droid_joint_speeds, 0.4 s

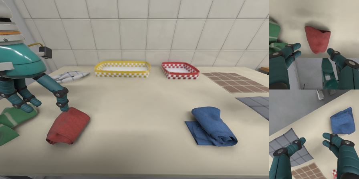R joints 62 89 -60 120 91 -79 -26, 368 -349 925, 0 0 -100, 32 95 0, 45, tips 0 -32 146, 12 31 147, -12 31 147. L joints 86 78 -91 129 -96 70 -19, 343 254 891, 0 2 -100, 4 -100 -2, 70, tips 0 44 145, 12 -43 147, -12 -43 147. Torso joints 484. Base. Head 6 34. Camera 196 9 1058, 82 9 -56, 11 -99 0

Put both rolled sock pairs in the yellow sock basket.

[-0.03, -0.25, -0.03, 0.03, -0.15, 0.07, 0.00, 0.55, 0.000, -0.013, 0.000, 0.000, 0.012, 0.000, 0.000, 0.012, 0.000, 0.00, 0.00, 0.00, 0.00, 0.00, 0.00, 0.00, 0.44, 0.000, 0.000, 0.000, 0.000, 0.000, 0.000, 0.000, 0.000, 0.000, 0.000, 0.000, 0.000, 0.000, 0.00, 0.00]
